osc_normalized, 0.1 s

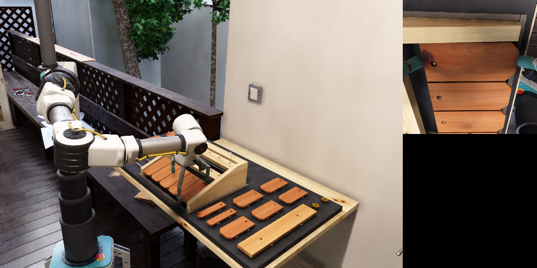R 482 -330 86, 8 34 -94, -100 0 -8, 147, tips 0 -76 199, 67 39 200, -75 43 199. Base. Camera 294 -1411 764, 20 90 -39, 98 -20 3

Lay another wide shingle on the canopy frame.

[0.000, 0.000, 0.000, 0.000, 0.000, 0.000, -0.83, 0.000, 0.000, 0.000, 0.000, 0.000, 0.000, 0.000, 0.000, 0.000, 0.000, 0.000, 0.000]
